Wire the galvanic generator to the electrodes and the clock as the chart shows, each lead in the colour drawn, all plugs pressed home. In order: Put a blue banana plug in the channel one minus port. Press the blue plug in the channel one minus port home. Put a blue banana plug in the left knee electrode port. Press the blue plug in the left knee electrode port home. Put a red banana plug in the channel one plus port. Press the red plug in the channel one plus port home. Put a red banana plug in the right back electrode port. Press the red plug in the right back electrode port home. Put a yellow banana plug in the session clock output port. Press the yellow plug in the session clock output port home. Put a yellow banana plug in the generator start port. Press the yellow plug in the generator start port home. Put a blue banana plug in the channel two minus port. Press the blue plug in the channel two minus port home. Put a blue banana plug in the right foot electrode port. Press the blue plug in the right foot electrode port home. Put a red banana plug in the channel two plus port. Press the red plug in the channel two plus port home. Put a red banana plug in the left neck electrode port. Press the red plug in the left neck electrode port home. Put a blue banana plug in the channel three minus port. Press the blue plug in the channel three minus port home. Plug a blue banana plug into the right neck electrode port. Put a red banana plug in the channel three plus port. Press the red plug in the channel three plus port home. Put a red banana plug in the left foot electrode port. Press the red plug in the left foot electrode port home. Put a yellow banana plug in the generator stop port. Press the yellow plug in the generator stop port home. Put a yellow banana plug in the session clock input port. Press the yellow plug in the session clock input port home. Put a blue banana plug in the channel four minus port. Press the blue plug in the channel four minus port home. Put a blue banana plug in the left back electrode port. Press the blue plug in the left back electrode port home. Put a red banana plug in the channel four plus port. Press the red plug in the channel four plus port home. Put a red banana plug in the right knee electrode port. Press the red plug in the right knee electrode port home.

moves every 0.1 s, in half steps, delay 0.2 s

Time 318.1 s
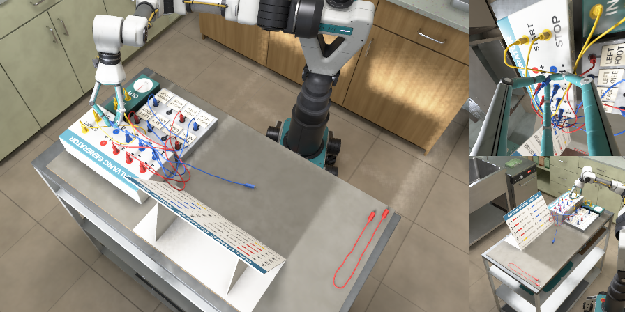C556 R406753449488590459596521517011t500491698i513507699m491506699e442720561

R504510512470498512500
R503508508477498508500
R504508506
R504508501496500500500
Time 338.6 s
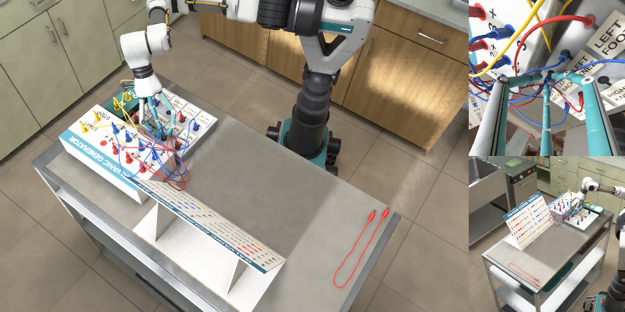C556 R442767452516592465561519577023t500483700i516509700m485509699e445724567

R506492496531500514500
hold
R504496501
hold
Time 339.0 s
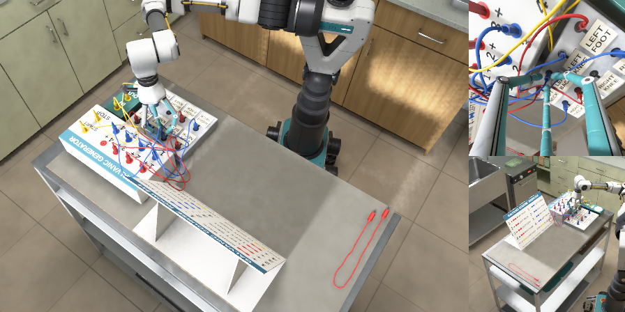C556 R442766451506599488560507580022t500483700i515509699m485508699e440712551

hold
hold
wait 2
R504498501t500505499i496498500m504498500
R504498500t500506499
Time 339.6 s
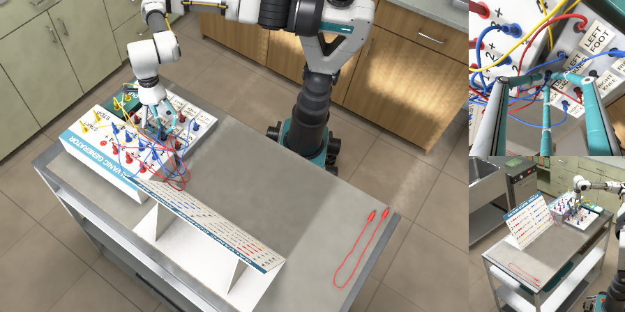C556 R442765451505599488560507580022t500483700i515509699m485508699e440712551

Rt500506500i496498500m504498500
Rt500504500i496498500m504498500
Rt500504500i496498500m504498500
Rt500505500i496498500m504498500
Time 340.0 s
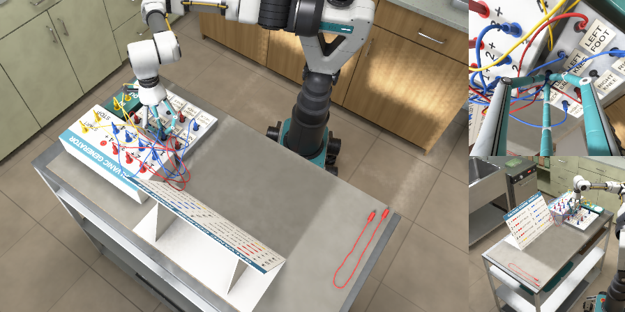C556 R442766451505599488560507580012t500489699i511506699m489506699e440712550

Rt500505500i496498500m504498500
Rt500499500i496497500m500499500
Ri495497500
Ri495497499
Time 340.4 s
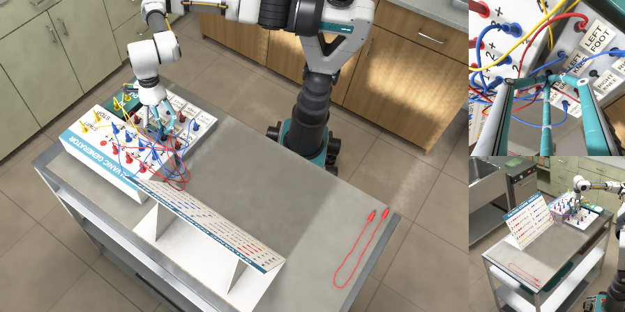C556 R442765451505599488560507580005t500493700i508505700m492505700e440711550

Ri494497500
hold
Rt500502499i498499499m502500499
Rt500506498i493496496m508496497
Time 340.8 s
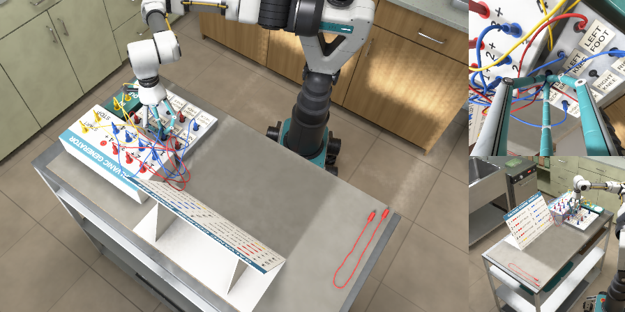C556 R442765451505599488560507580004t500490700i505503700m491504700e440711550

Rt500509497i490494495m511494496
R504502501
R504510501
R502520501
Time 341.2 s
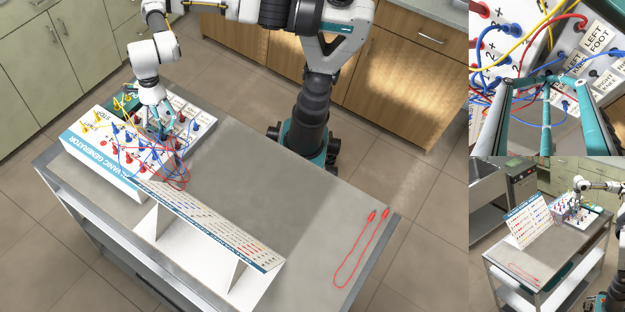C556 R442765451505599488560507580002t500492699i505503700m493504699e440711550

R502530501
R501538503
R501538503
hold
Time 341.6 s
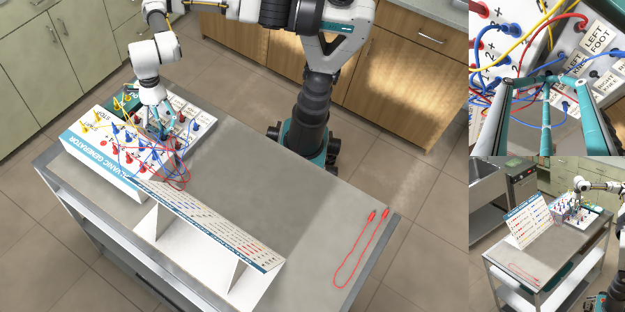C556 R442766451505599487559508580002t500491699i504502698m492503699e440712551

hold
R499526502
R499516504
R499514504
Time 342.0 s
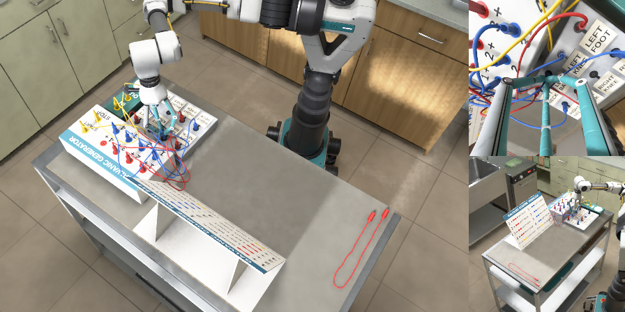C556 R442766452505599486559508580002t500491699i503501697m491503699e440712551

R499514504
R500520504
R501526503
R501528503
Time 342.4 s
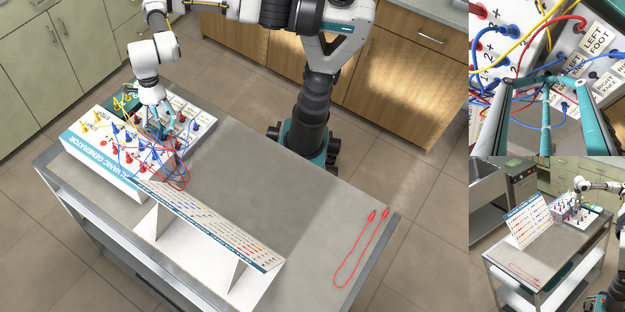C556 R442767452505599487559507580002t500491699i503502698m491503699e440712551

R502524501
R502526501
hold
hold
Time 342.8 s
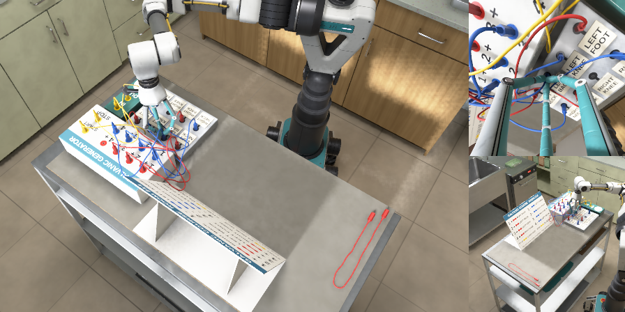C556 R442768452505599487559508580001t500492699i503502698m491504699e440712552

R502516501t500507498i492496498
R503508499t500503499i497498499m506498498
R503502499t500496500i505503501m499502500
R503498499t500492500i511506501m494505500
R504496501t500491501i512507502m493505501
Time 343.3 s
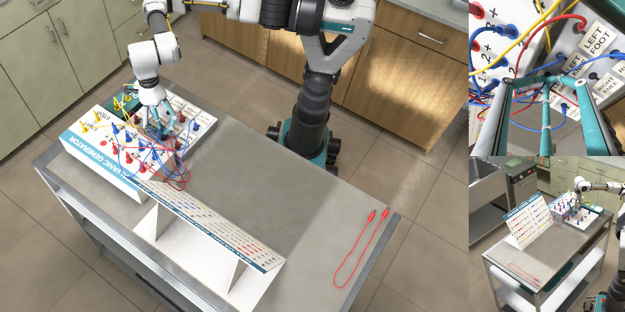C556 R442768452505599487559507580002t500491699i503502698m492504699e440712551

R503490503i512507502
R503468503t500498500i504502500m498501500
R504444501
R504414500500502500500i499499500
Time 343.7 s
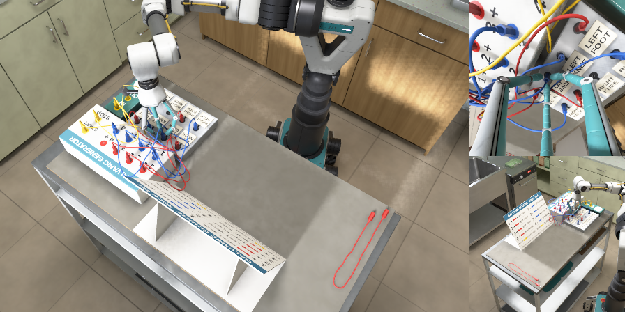C556 R442767452505599488559506580023t500482700i516509700m485509700e440712551

R509394499503504499500
R523380492505510498500i499500500
R544382481508516497500e500442446
R575402468508520497500e503432439
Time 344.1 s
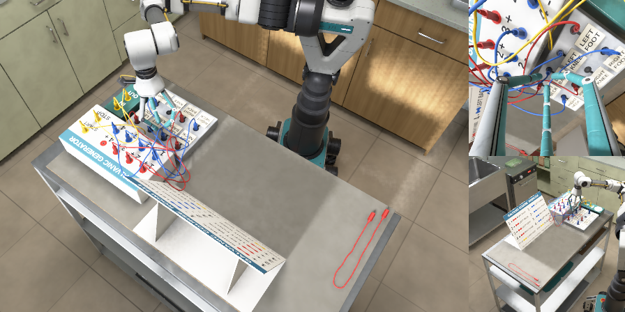C556 R442755452505599488560506579023t500482699i516509699m485509699e440710549

R599430457508520497500
R616462451508520497500
R623482446509520495500
R627494445509520495500
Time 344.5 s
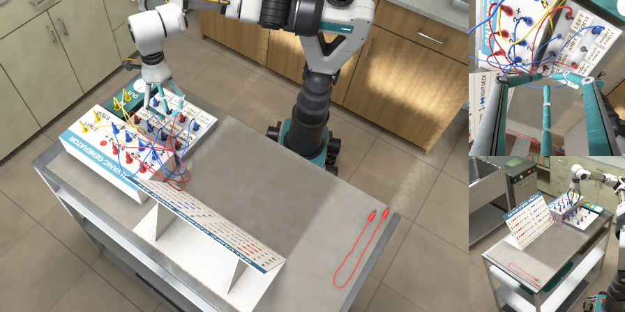C556 R455737446506599492570502572023t500482699i515509699m485509699e440696536

R627498445508520497500e520446422
R627498445508520497500e525446422
R629498446508520497500e531446416
R627498445508520497500e537448412
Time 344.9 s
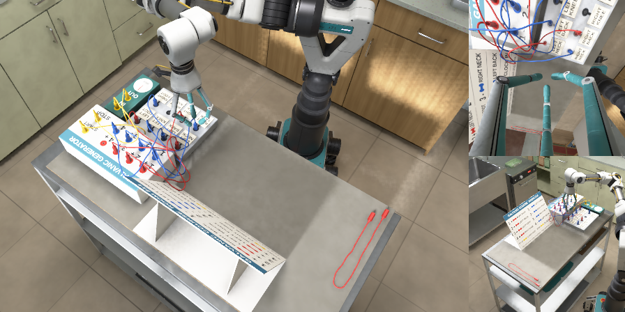C556 R476736436507600496578497563023t500482699i515509699m485509699e444685521

R627500445508520497500e544450410
R627500445508520497500e549456410
R627504445506520496500e553462409
R627510445506520496500e558468409
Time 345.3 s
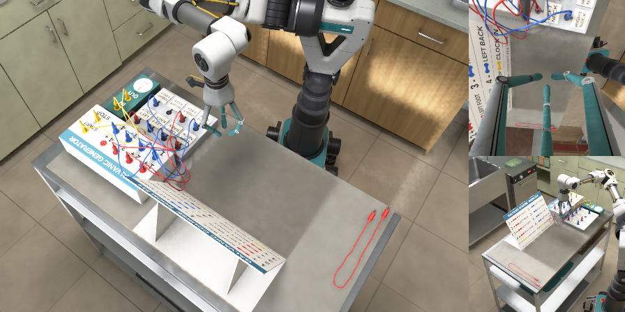C556 R496736428508600500584493554023t500482699i515509699m485509699e449678509

R627516447507520499500e564472409
R625522446507520499500e569480407
R623528446507520499500e573486408
R623532446507520499500e576492412
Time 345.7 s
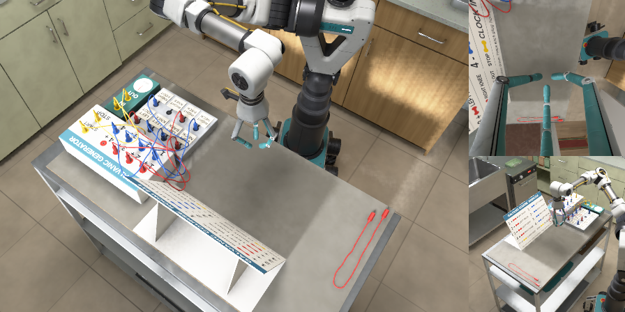C556 R521738417510599505590489541023t500482699i515509699m485509699e464669487

R623534450507520499500e582498412
R622534447507520499500e587502416
R622534447507520499500e591510418
R622534447507520499500e598512421
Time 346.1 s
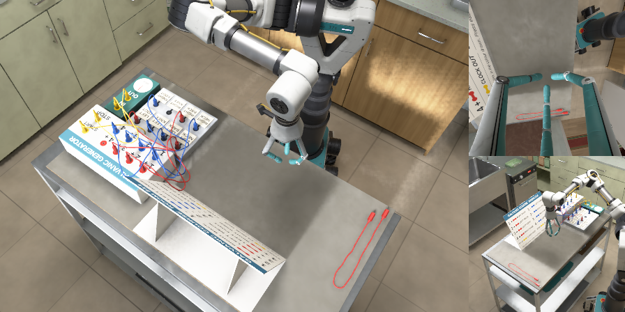C556 R539743409511599508594487531023t500482699i515509699m485509699e475668475

R624534448507520499500e601520424
R622536447507520499500e609524427
R622536447508520501500
R622536447508520501500
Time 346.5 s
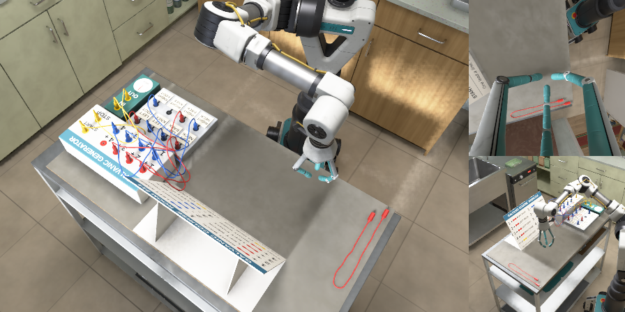C556 R560749399512599512597486518023t500482699i515509699m485509699e493669461

R624534448508520501500e623546446
R621540449506520500500e629548452
R616546451506520500500e633556458
R604564455506520500500
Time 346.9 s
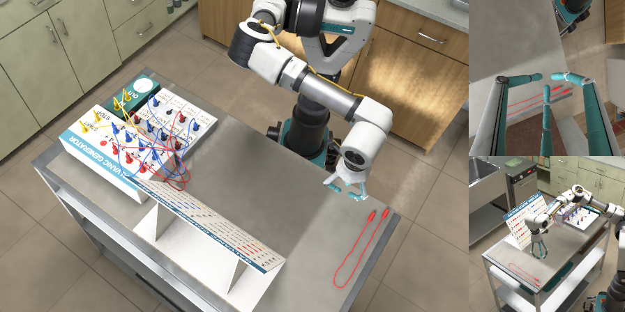C556 R584757389514598517599486504023t500482699i515509699m485509699e520677447

R588580462508520501500
R560588474506516502500
R535582488504512501500e552560488
R512554496
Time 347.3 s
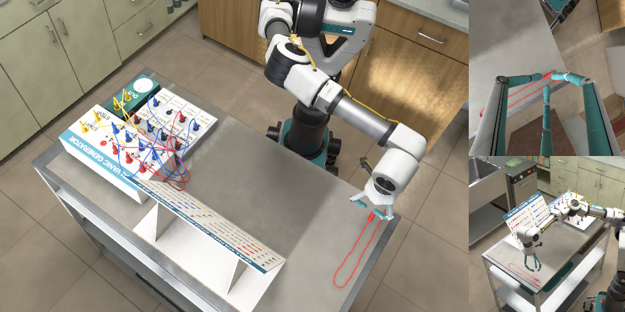C556 R602769381515597520599486491023t500482699i515509699m485509699e540690442

R504526501
hold
hold
hold
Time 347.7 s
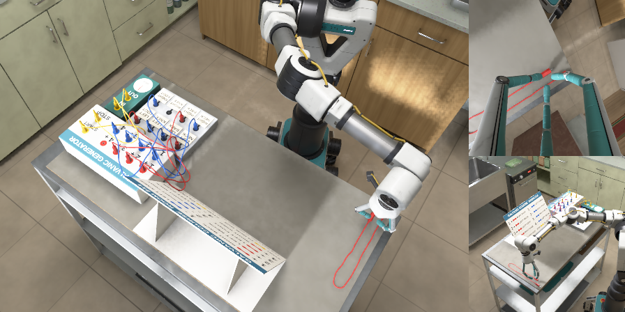C556 R605778380515597521598487487023t500482699i515509699m485509699e542694441

hold
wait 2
R500498504
hold
hold
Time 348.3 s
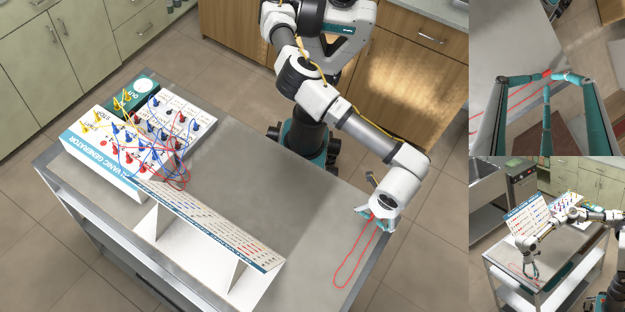C556 R605778380515597521598487487023t500482699i515509699m485509699e542694441

hold
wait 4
R496512511500504500500
R493522517500506500500
R493526517
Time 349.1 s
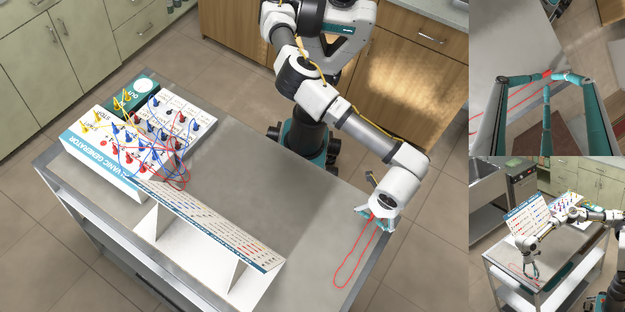C556 R604778380515597521598487487023t500482699i515509699m485509699e541694441

R498520510
R505512509
R507508509
R507504509
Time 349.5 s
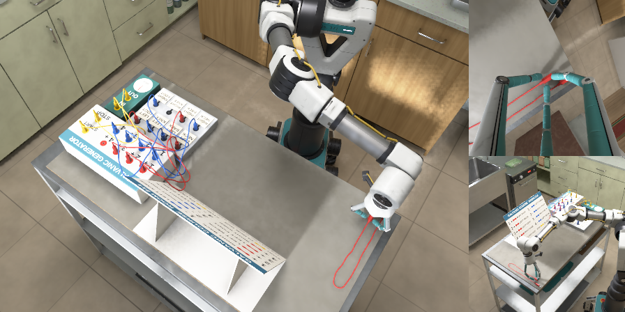C556 R603782382516597520598487485023t500482699i515509699m485509699e538694441

hold
Ri500500501
hold
Rt500504500i502501501m503498500
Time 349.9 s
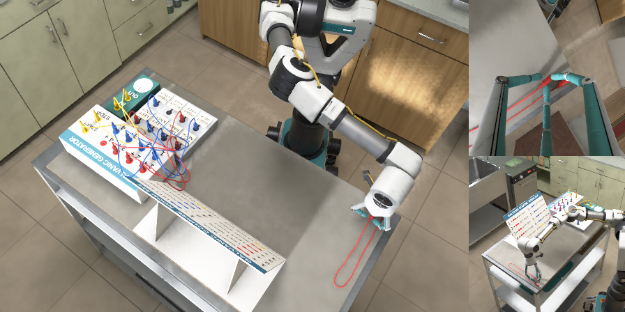C556 R604783383516597521598487485022t500482699i515509699m485509699e538694441

hold
Rt500504500m503498500
Rt500504500m504498500
Rt500504500
Rt500504500m499500500
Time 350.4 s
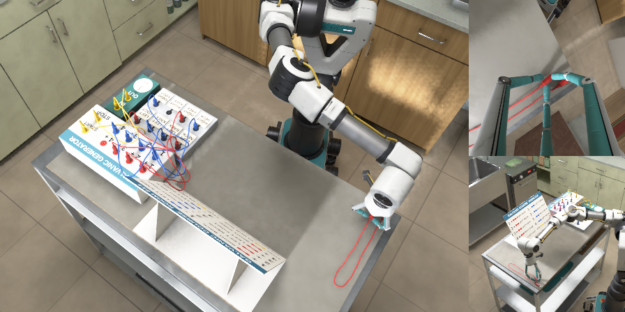C556 R604783383516597521598487485018t500487699i516509699m487507699e538694441

Rt500502499i497498499m503498498
Rt500501499m504497498
hold
hold
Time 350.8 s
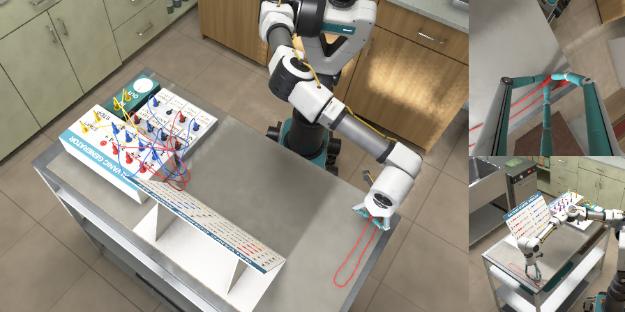C556 R604783383516597521598487485016t500488699i515509699m488507699e538694441

R501482503t500504498i495498499m506497498
R497460503497500501500t500510496i487494496m513493495
R484432507493496501500t500511496i486493496m514492495e478452511
R464416514489494500500t500511496i486492495m515491494e450434517
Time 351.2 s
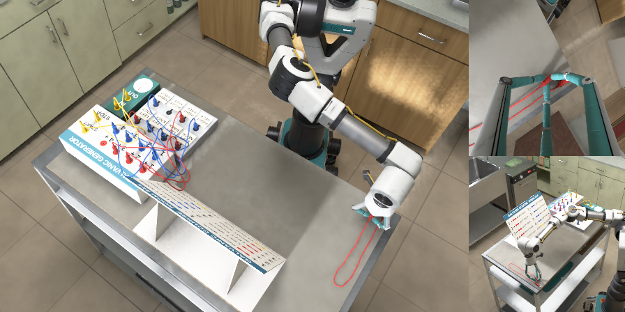C556 R604782383516597521598487485014t500489699i514508698m489507699e538694441

R437412522485492500500t500511496i485491494m516490493e418420528
R411416529485490500500t500512496i484490493m517489493e391426536
R389428535483488500500t500513496i483489493m518488492e377430544
R379438540485488500500t500514495i481489492m519488492e373440553
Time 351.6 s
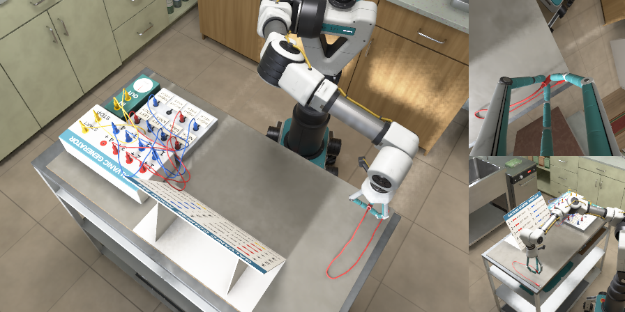C556 R597768385515598514598486489012t500490698i513508699m490506698e529683444

R374448540484488502500e374448562
R374452540484488502500e378458568
R377454539484488502500e382466574
R377454539484488502500e389472579
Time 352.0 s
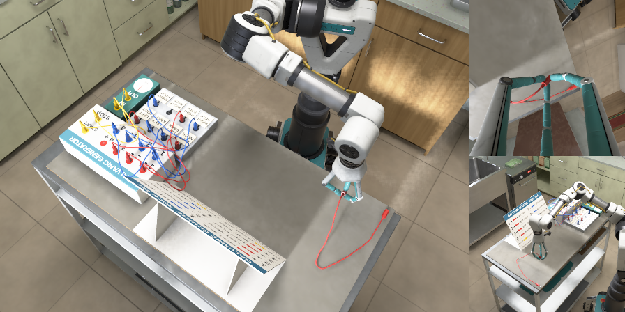C556 R575758391514599505599486498011t500491698i513508699m491506698e507671453

R377452539483488504500
R377452539483490504500
R376452541483490504500e398496593
R377452539483490504500e403502599
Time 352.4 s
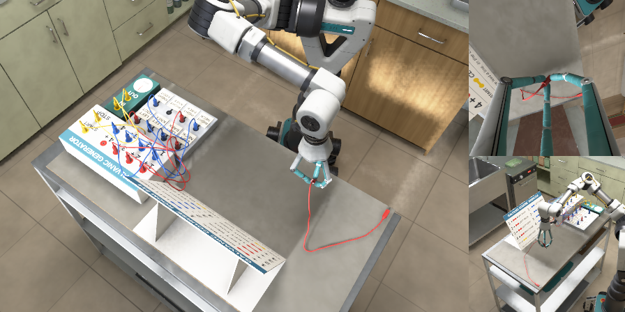C556 R553750397513599495599487506011t500491698i513508699m491506698e486665467

R377452539483488504500e411508600
R377454539483488504500e414518602
R375458538484488507500e421524602
R374462540484490507500e424534603
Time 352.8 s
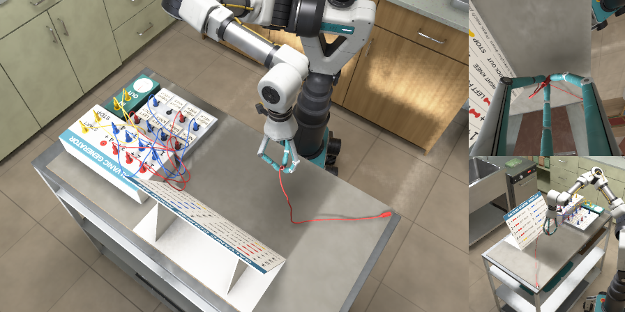C556 R531742403512598485598490514011t500491698i513508699m491506698e469664485

R372466540484490507500e429544603
R372472541484490507500e433554604
R370480541484488507500i481488491m518487491e438564602
R370488541484488507500e443570604
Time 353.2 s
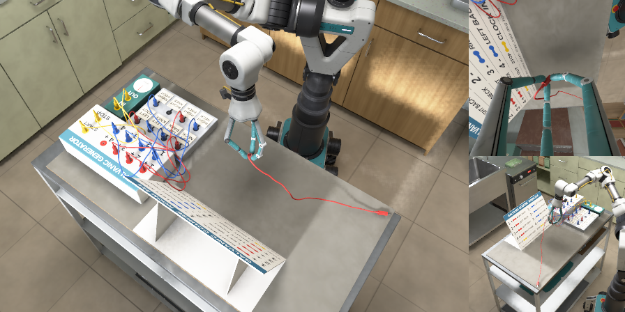C556 R505735410510596475597495522011t500491698i513508699m491506698e452672508

R370492541482490508500e451576601
R370496541484490509500e459578598
R370498541484490509500e467580593
R370498541484490509500e475580589
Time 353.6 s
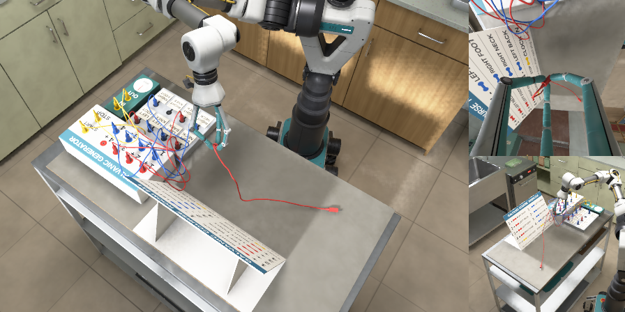C556 R481733416509593465596502529011t500490698i513507699m491506698e443684526

R368500540484490509500
R369498543484490509500
R370498541484490509500
R370498541484492509500
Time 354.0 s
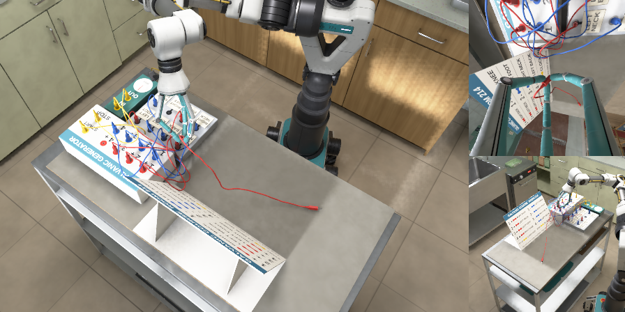C556 R460733422508590458594508534011t500490698i513507699m491506698e440695537

R370500541484492509500
R368500540483492510500
R367500542483490510500
R367500542483490510500
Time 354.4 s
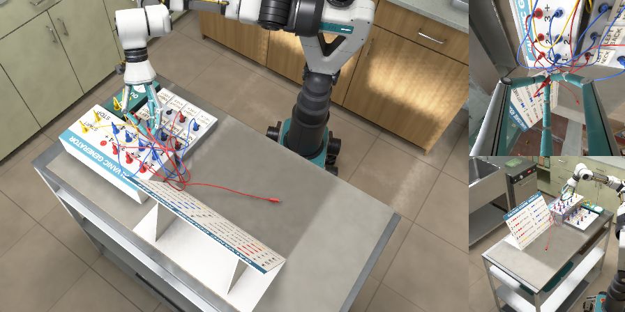C556 R437733428507586449591516538011t500490698i513507699m491506698e440707548

R370506541483492510500
R375518538483492510500e506532522
R389544535485494511500t500513496i480488491m518488492e508538523
R408570530487494510500e507540524
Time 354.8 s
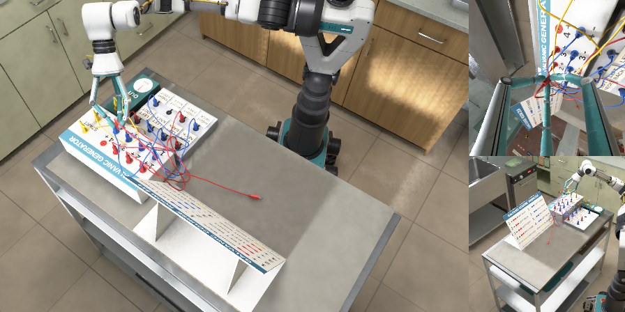C556 R413734434506580441588525542011t500490698i513507699m491506698e440713555

R441586519491496507500e508538523
R471584512
R491556505t500515495i481489492m520488492
R501526503
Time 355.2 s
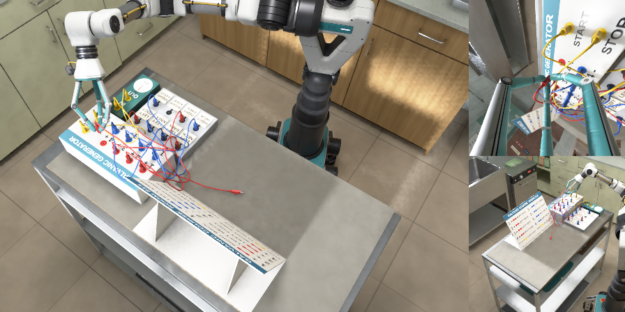C556 R397748439504576435585532543011t500490698i513507699m491506698e442721560

hold
hold
hold
hold
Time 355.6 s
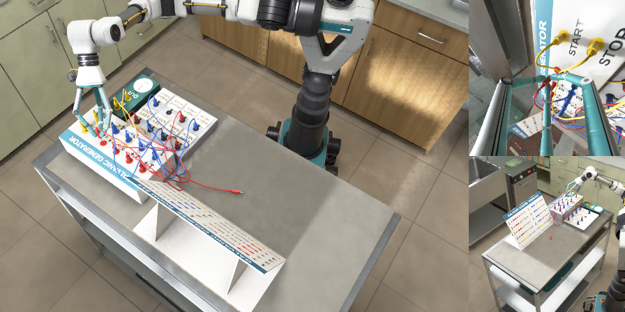C556 R397752439504576435584532543011t500491698i513507699m491506698e442723561

R504496500
hold
R504496500
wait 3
R504496501
hold
hold
R506508502
R507518503
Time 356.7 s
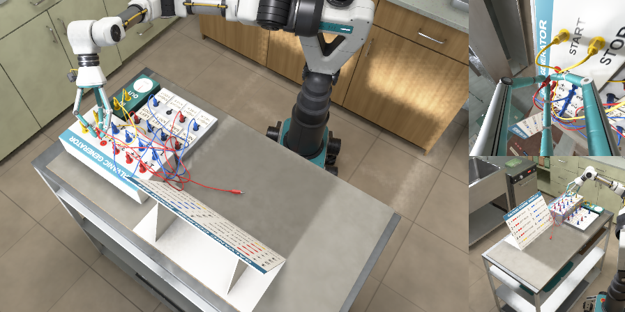C556 R397752439504576435585532543011t500491698i513508699m491506698e442722561

R507522505
R505518504
R505512504
R504508501
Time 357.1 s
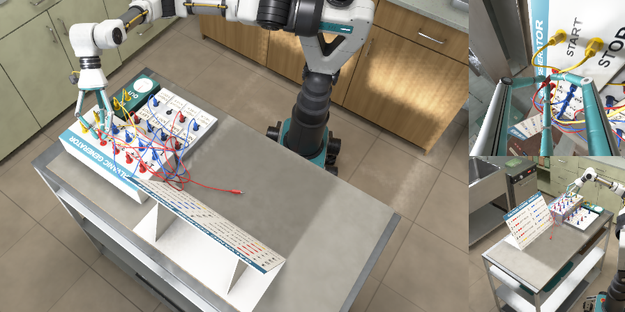C556 R397755439504576435585532543011t500491698i513507699m491506698e443723561

R504510501
R504514501
R504512501
Rt500518493i478488490m522486489
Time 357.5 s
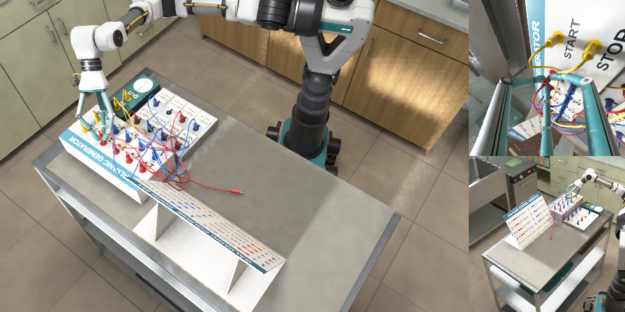C556 R397757439504576435585532543010t500491698i513507699m491506698e443724562

Rt500520492i475487489m525485487
Rt500522490i472485487m528483485
R504502500
Rt500522491
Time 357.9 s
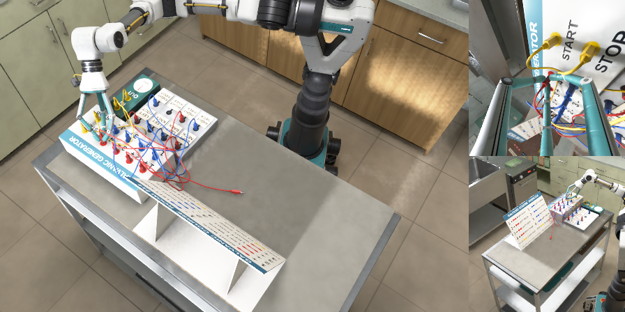C556 R397758439504576435585532543008t500491698i511506698m492505698e443724562

R504508500
R504512500
hold
hold
